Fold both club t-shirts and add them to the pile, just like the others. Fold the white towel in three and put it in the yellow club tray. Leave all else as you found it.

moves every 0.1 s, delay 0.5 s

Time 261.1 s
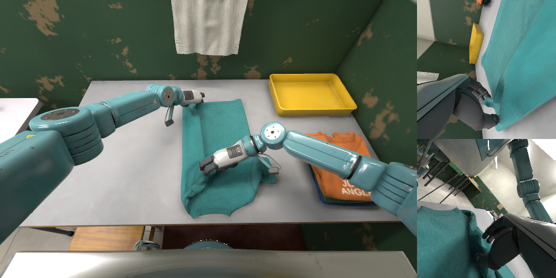C555 R504638312457590500413459472036t515521624i521572625m504572625e596585278 L482639390487582556405507469036t515479625i521428626m504428625e436570299 E500556

R498500500500500497500 L499500500500501499500
R497500500500501495500e499492508
R496500501500501494500 L499501499500500498500
R497500501500501492500 L500501499500500497500
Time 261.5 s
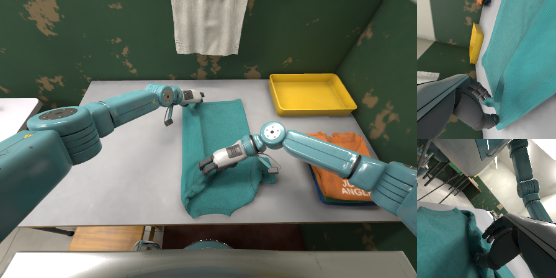C555 R504638312457590500413459472036t515521624i521572625m504572625e596585278 L482638390487582556405507469036t515479625i521428626m504428625e435570299 E500556

R496500501499501491500 L499502500500500497500
R496500501499502489500 L499502500500500497500
R497501501500502488500 L499503500500500497500
R498501501500502488500 L499502500501500497500
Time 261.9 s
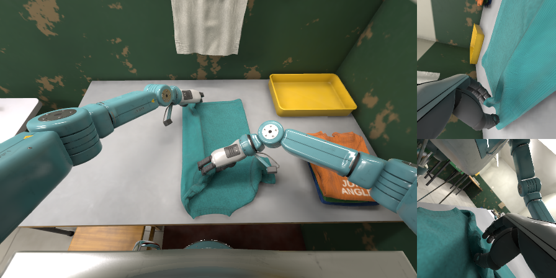C556 R503638313462593500411464473036t515521624i521572625m504572625e595583281 L482638390489582556405508470036t515479625i521428626m504428625e435571299 E500556

R500502501499502489500 L502503499501499496500
R503503500499502489500 L505503499501498494500
R510503499500503490500 L516503498501496493500
R517503499500504492500 L525503497501494492500
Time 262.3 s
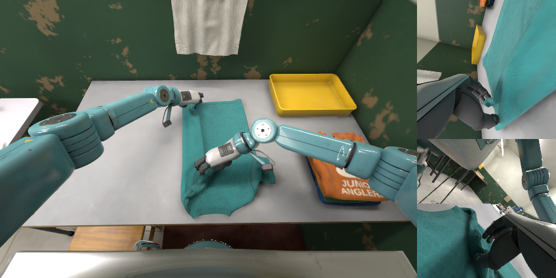C556 R502638313474597500407475474036t515521624i521572625m504572625e593580285 L482639390492582556405511469036t515479625i521428626m504428625e435572298 E500556

R523503499500504494500 L528501496502493492500
R525501499500503497500e518492495 L525501495502494493500
R526500498500502499500 L523500495502495493500e508497503
R528501498500502500500 L522500495501495493500e510490507
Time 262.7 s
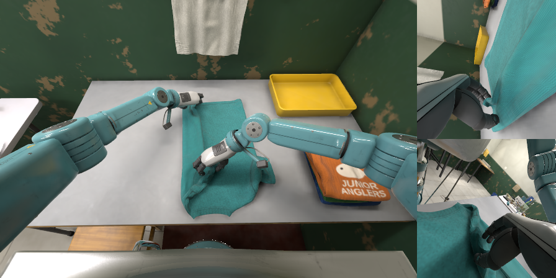C556 R502640313491600500403491477036t515521624i521572625m504572625e590575290 L483640389496582557407518468036t515479625i521428626m504428625e436575296 E500556

R527501499499502500500 L517500497501495494500e509490506
R523500500499502500500 L512500498501495494500e507495503
R513500500 L506500498501496496500e504498501
R505500500
